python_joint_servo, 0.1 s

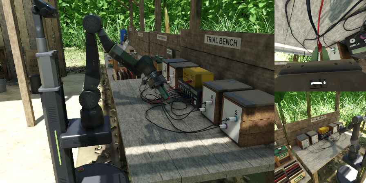R joints 9 14 115 -55 28 82, 487 -193 117, 44 -46 -77, 73 69 0, 12. Torso joints 325. Base. Camera 151 -1291 512, 15 94 -30, 99 -17 -3
arm.servo_j([0.156, 0.251, 2.006, -0.957, 0.497, 1.433])
arm.gripper.move(0.012)
torso.move(0.325)
base.move(0.000, 0.000, 0.000)

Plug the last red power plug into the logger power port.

arm.servo_j([0.149, 0.294, 1.915, -0.624, 0.428, 0.937])
arm.gripper.move(0.000)
